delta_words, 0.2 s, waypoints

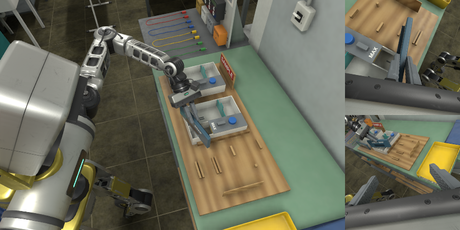R -67 540 -3, 45 53 71, 81 9 -58, 110. L 31 718 493, 32 77 -55, -86 0 -50, 13. Base. Camera 1677, -6 81 58, 100 7 0

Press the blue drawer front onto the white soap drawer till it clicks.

R right 0 L left 18 down 4 away 26 cw 9 close 13 B500500500
